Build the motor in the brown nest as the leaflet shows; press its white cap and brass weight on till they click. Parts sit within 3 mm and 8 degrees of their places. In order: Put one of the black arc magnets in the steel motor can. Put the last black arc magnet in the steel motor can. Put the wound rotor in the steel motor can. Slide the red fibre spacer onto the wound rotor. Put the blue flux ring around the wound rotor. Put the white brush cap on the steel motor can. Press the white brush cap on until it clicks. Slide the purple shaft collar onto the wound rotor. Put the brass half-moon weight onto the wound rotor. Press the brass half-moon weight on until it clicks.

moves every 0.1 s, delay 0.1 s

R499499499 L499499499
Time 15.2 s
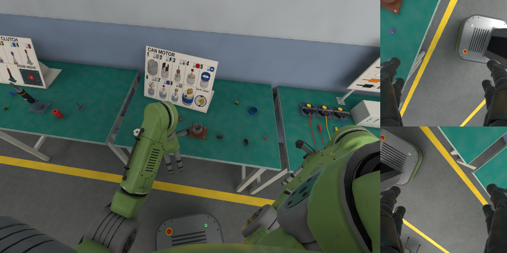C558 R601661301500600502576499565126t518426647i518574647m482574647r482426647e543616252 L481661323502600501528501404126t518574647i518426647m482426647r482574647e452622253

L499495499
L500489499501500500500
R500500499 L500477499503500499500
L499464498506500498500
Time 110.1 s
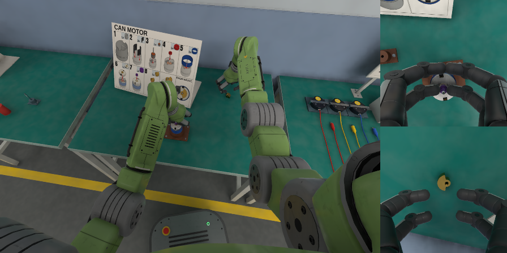C558 R547661407494598517405500470036t518474631i518526631m482526631r482474631e548601319 L487652356511594533595500469000t519509630i518496630m482488630r482513630e456616265

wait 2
Li500502499
Lt500502500i500498500m500501500r500499500
Lt500507500i500490500m500497500r500503500
Lt500510500i500486500m500494500r500506500
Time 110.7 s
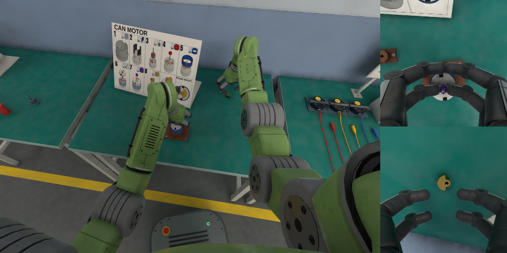C558 R547661407494598517405500470036t518474631i518526631m482526631r482474631e548601319 L487652356511594533595500469000t519510630i518495630m482487630r482513630e456616265

Lm500494500
hold
hold
hold
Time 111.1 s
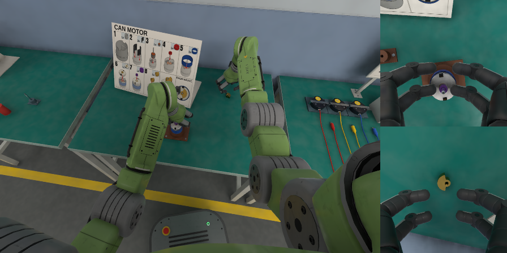C558 R547661407494598517405500470036t518474631i518526631m482526631r482474631e548601319 L487652356511594533595500469021t519519630i518482630m482481630r482518630e456616265

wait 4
L499498499
R500499499501496499500 L499494499
R500498499501491498500 L499488499
R499498499502483497500 L498481500
R499498499503475496500 L494476501500499500500
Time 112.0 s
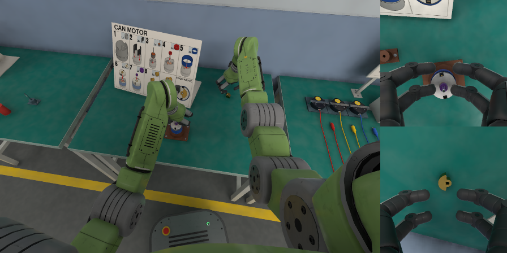C558 R548661407495598517407501464036t518474631i518526631m482526631r482474631e548601319 L486650356511594533595500469022t519519630i518481630m482481630r482519630e456616265

R499499498504468495500 L482472504500496500500
R500498498504463494500e501496497 L470471507500493500500e498493506
R500498499504461493500e501496499 L459475510500490500500e492489510
R500498499505461492500 L453480512500489500500
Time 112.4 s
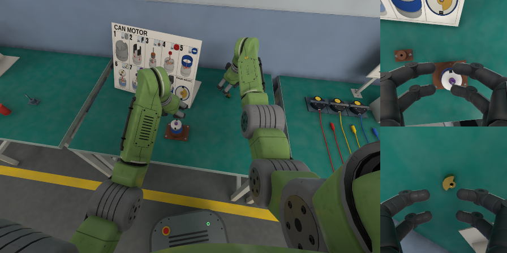C558 R547661407494598519430509429036t518474631i518526631m482526631r482474631e548601318 L480640358509594534597500474022t519519630i518481630m482481630r482519630e455612268

R499499499505461492500 L450487513500488500500
R499499499505461492500 L450492513501488501500
R499499499505461492500 L454497511501489501500
R500499498505461492500 L461502509501490500500
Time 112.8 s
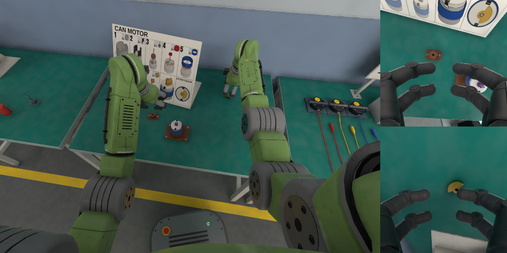C558 R547662407493597522480520404036t518474631i518526631m482526631r482474631e548602316 L460635364504594535599499490022t519519630i518481630m482481630r482519630e451609272

R500499498505461491500 L473506506500493500500
R500498499505462491500 L484506503500496501500
R500499499505462491500 L493504501
R500499498505462491500
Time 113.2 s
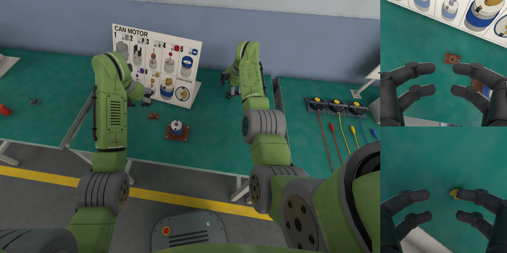C558 R547661407493597524536525410036t518474631i518526631m482526631r482474631e548603315 L448637367500594535600499500022t519519630i518481630m482481630r482519630e448610274

R500499498506461490500 L500500499501500500500
R500499499506461490500
R500499499505462490500
R500499499505462490500
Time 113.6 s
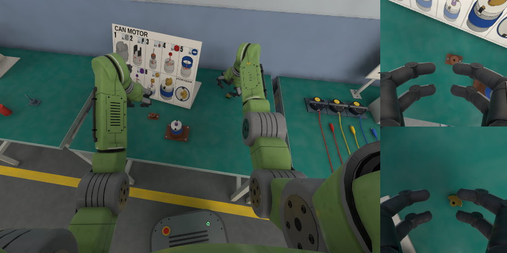C558 R547661407492596527581523446036t518474631i518526631m482526631r482474631e549603313 L447637367500593536600500501022t519519630i518481630m482481630r482519630e448610274

R499499499506462489500
R499499499506463489500
R499499499505466490500
R500499499505471492500
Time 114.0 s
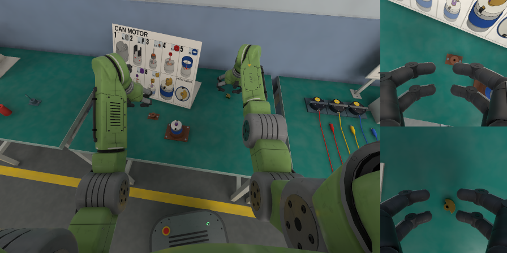C558 R547661407491595530599510497036t518474631i518526631m482526631r482474631e549604311 L448637367500593536600500501022t519519630i518481630m482481630r482519630e448610274

R500500498503479494500
R500499498502487496500
R500498499501494498500
hold
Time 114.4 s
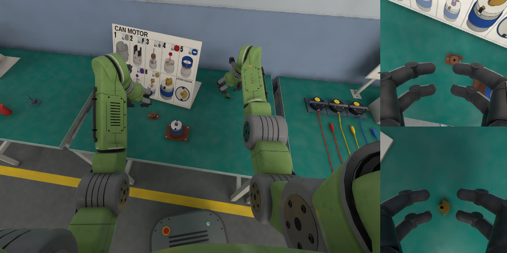C558 R547661407490595531596501529036t518474631i518526631m482526631r482474631e549604311 L448637367500593536600500501022t519519630i518481630m482481630r482519630e448610274

hold
R499506500500499500500
R499513500500498500500
R499517500500498500500
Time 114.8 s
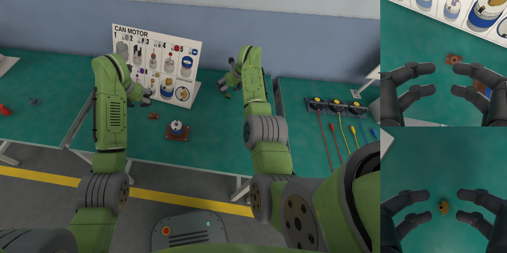C558 R547662408490595531595500531036t518474631i518526631m482526631r482474631e549604311 L448637367500593536600500501022t519519630i518481630m482481630r482519630e448610274

R499516499
R499515499
R499511499
R499506499
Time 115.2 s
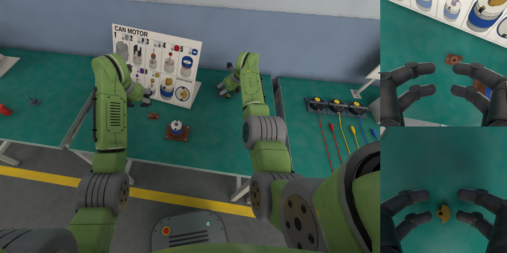C558 R547669408489595530595500533036t518474631i518526631m482526631r482474631e549606311 L448637367500593536600500501022t519519630i518481630m482481630r482519630e448610274

R500501499501499500500
hold
Rt500502500i500497500m500497500r500503500
Rt500505500i500495500m500495500r500505500
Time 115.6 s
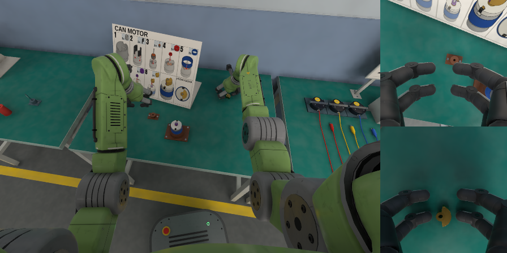C558 R547671408489594531594500533036t518474631i518526631m482526631r482474631e549607311 L448637367500593536600500501022t519519630i518481630m482481630r482519630e448610274

Ri500495500m500495500r500505500
Ri500495500m500495500r500505500
Rt500502500i500495500m500495500r500505500
Rt500502500i500495500m500495500r500505500
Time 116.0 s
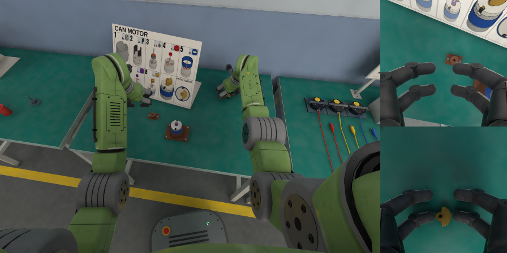C558 R547671408489594531594500533026t518479631i518521631m482521631r482479631e549607311 L448637367500593536600500501022t519519630i518481630m482481630r482519630e448610274

Rt500503500i500495500m500495500r500505500
Rt500504500i500495500m500500499r500500499
Rt500504500i500495500m500500499r500500499
Rt500504500i500495500
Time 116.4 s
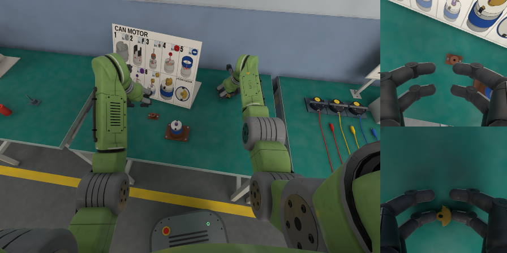C558 R547671408489594531594500533017t518482631i518515631m482518631r482482631e549607311 L448637367500593536600500501022t519519630i518481630m482481630r482519630e448610274

Rt500504500i500495500
Rt500504500i500495500
Rt500504500i500495500
Rt500503500i500495500
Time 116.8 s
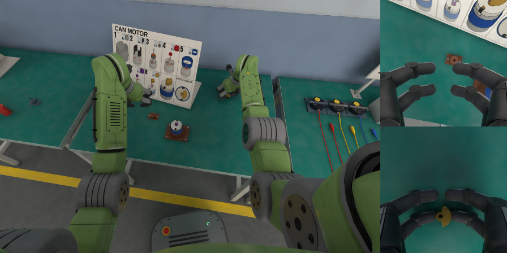C558 R547671408489594531594500533006t518487631i518509631m482518631r482481631e549607311 L448637367500593536600500501022t519519630i518481630m482481630r482519630e448610274

Rt500503500
Rt500503500
Rt500504500
hold
Rt500504499
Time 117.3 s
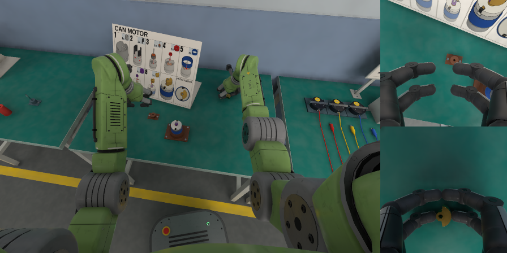C558 R547671408489594531594500533000t518492632i518505631m482518631r482481631e549607311 L448637367500593536600500501022t519519630i518481630m482481630r482519630e448610274

Rt500500498i500496498m500497499r500503499
Rt500501497i500495497r500504498
Rt500501498m500496498
Rm500496499
hold
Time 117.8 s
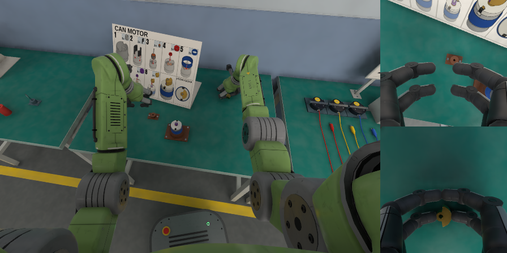C558 R547671408489594531594500533000t518492630i518504630m482518630r482482630e549607311 L448637367500593536600500501022t519519630i518481630m482481630r482519630e448610274

hold
hold
hold
hold
hold
hold
Rt500501499i500497498
hold
hold
hold
hold
hold
hold
hold
Ri500498499
hold
hold
hold
hold
hold
hold
hold
hold
hold
hold
Rt500501499
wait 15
R499494499
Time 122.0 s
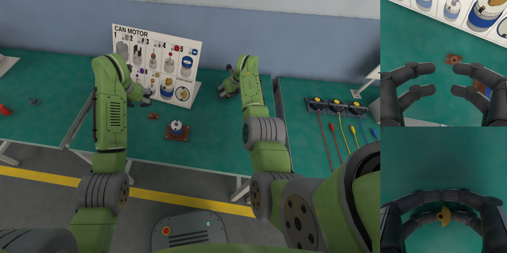C558 R547671408489594531594500533000t518491630i518504630m482517631r482482630e549607311 L448637367500593536600500501022t519519630i518481630m482481630r482519630e448610274

R499489499
R498481497
R494476493
R485469486
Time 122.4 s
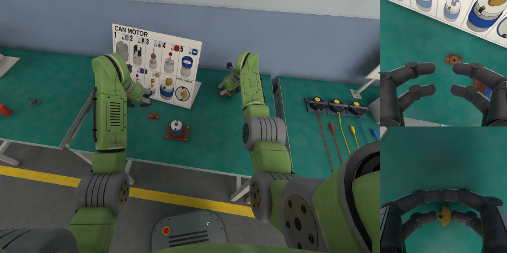C558 R547667408489594531594500533000t518491630i518504630m482517631r482482630e549606311 L448637367500593536600500501022t519519630i518481630m482481630r482519630e448610274

R476465478500501500500
R468466469500502500500
R462471464499504500500
R459476462499506500500
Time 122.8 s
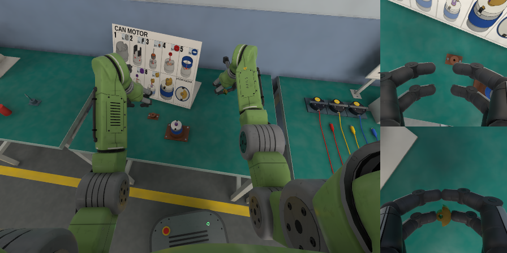C558 R538654400489594532595500532000t518491630i518504630m482517631r482482630e545606303 L448637367500593536600500501022t519519630i518481630m482481630r482519630e448610274

R458480462499508500500t500502499
R458485461499509500500
R457487460499511500500
R456489459499512500500
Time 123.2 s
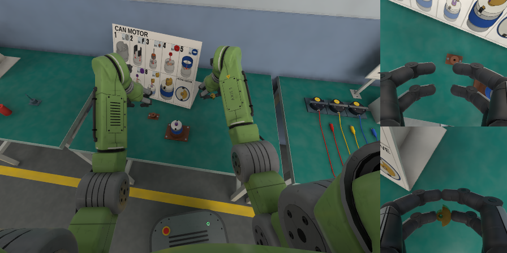C558 R521646385493594533598500522000t518491630i518504630m482517631r482482630e539608291 L448637367500593536600500501022t519519630i518481630m482481630r482519630e448610274

R456490459499513500500
R456493459499513500500e486505483
R456495459499514500500e486505485
R459499462499513500500e486503488
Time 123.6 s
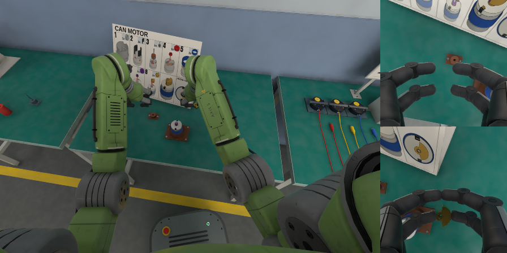C558 R504641369499594534600500504000t518491630i518504630m482517631r482482630e533609281 L448637367500593536600500501022t519519630i518481630m482481630r482519630e448610275

R464500467499512500500e487500490
R474504475499509501500e491501494
R484506484499506501500e494502496
Re497502499
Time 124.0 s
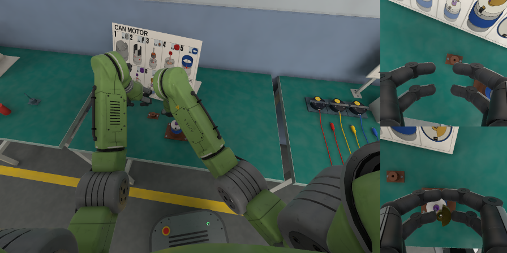C558 R489641356504594533599500488000t518491630i518504630m482517631r482482630e529609276 L448636368500593536600500501022t519519630i518481630m482481630r482519630e448610275

R498501498t500501499
R500499499500500500500
hold
hold
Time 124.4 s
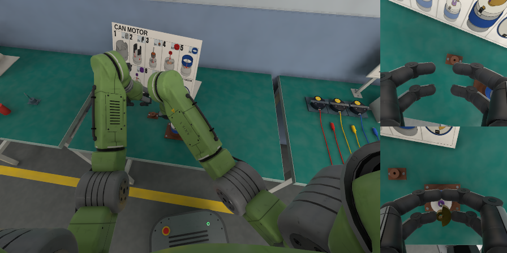C558 R487642354505594532599500485000t518491630i518504630m482517631r482482630e528609276 L448636367500593536600500501022t519519630i518481630m482481630r482519630e448610275

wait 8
Rt500502499
hold
hold
hold
hold
R501503502500501500500
R501507505500502500500
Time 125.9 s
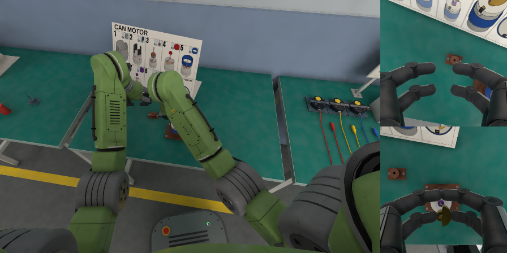C558 R487642354505594533599500485000t518491630i518504630m482517631r482482630e528610276 L448636367500593536600500501022t519519630i518481630m482481630r482519630e448610275

R501509505500502500500
R501508503
R501506501
R500505500
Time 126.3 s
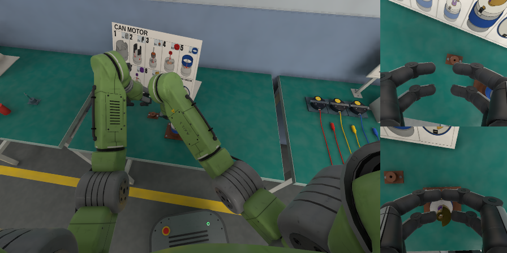C558 R487646356506594532599500483000t518491630i518504630m482517631r482482630e528611277 L448636367500593536600500501022t519519630i518481630m482481630r482519630e448610275

R500505499
R500506499
R501507499
R501506499
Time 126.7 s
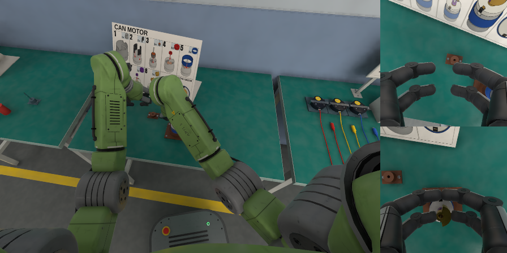C558 R487648356506594532599500483000t518491630i518504630m482517631r482482630e528612277 L448636367500593536600500501022t519519630i518481630m482481630r482519630e448610275

R501504499
hold
hold
hold
hold
hold
Rt500501499
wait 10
Rt500500499i500500499m500498499
Rt500493501i500509500m500501499r500499500
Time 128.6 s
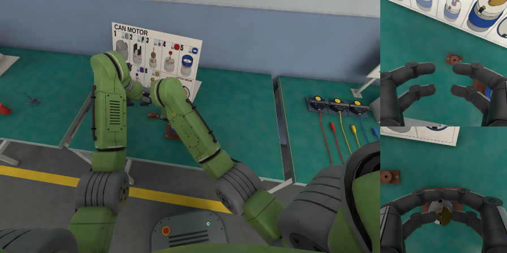C558 R487650356506594532599500483000t518491630i518504630m482517631r482482630e528613277 L448636367500593536600500501022t519519630i518481630m482481630r482519630e448610275

Rt500487501i500518501m500505500r500496500
Rt500486502i500518501m500505500r500495501
Rt500491500m500505500r500496500
Rt500497500m500502500
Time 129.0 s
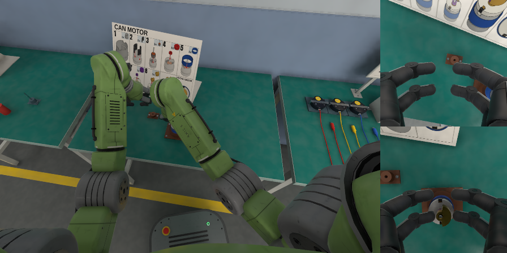C558 R487650356506594532599500483026t518478631i518520631m482522631r482478631e528613277 L448636367500593536600500501022t519519630i518481630m482481630r482519630e448610275

hold
Rt500501500
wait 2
R500497499
R500493499
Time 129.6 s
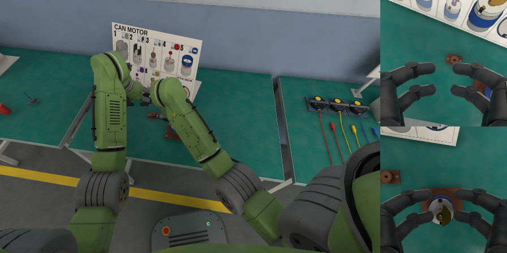C558 R487650356506594532599500483031t518477631i518523631m482523631r482477630e528613277 L448636367500593536600500501022t519519630i518481630m482481630r482519630e448610275

R500490499
R501489499t500501500i500499500m500499500
R501491499498501500500t500505500i500495500m500495500r500505500
R500496500496501501500
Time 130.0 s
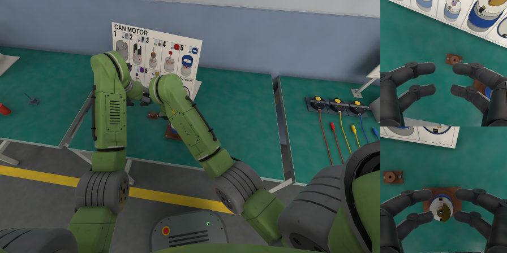C558 R487646356506594532599500483030t518477631i518523631m482523631r482477630e528612277 L448636367500593536600500501022t519519630i518481630m482481630r482519630e448610275

R500499500494500501500t500504500i500495500m500495500r500505500
R500501500491500502500t500503500i500495500m500495500r500505500
R500501499488500502500i500495500m500495500r500505500
R500501499487500502500t500502500i500495500m500495500r500505500
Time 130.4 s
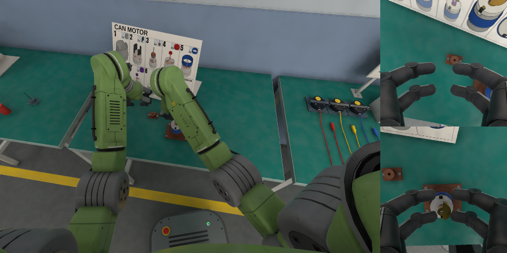C558 R487646356504597522598500482018t518483631i518517631m482516631r482483630e527609281 L448636368500593536600500501022t519519630i518481630m482481630r482519630e448610275

R499501499487500502500t500503500i500495500m500495500r500505500
R499501500488500503500t500504500i500495500m500496500r500505500
R500501500490500502500t500504500m500497500
R501503499494500501500t500504500r500502500
